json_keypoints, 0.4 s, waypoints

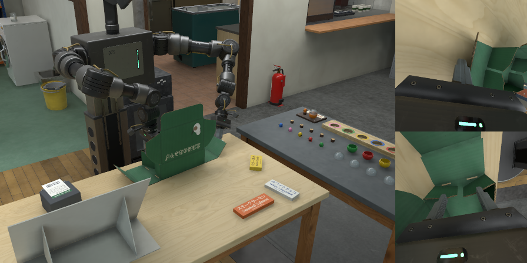R 454 -95 89, 0 0 -100, -100 10 0, 69. L 498 292 42, 36 -47 -81, -9 -88 47, 0. Base. Camera 1660 -911 916, -66 60 -44, 67 74 0
{"right": {"points": [453.5, -95.4, 209.0, 497.9, -99.3, 89.1, 409.4, -90.6, 89.0]}, "left": {"points": [454.2, 347.8, 138.6, 496.9, 282.7, 46.6, 498.6, 300.3, 37.2]}, "base": [0.0, 0.0, 0.000]}

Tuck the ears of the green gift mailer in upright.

{"right": {"points": [454.4, -96.3, 201.3, 498.7, -100.6, 81.2, 409.5, -91.7, 81.5]}, "left": {"points": [453.7, 332.7, 123.9, 496.4, 267.8, 32.0, 498.1, 285.3, 22.5]}, "base": [0.1, 0.0, 0.000]}
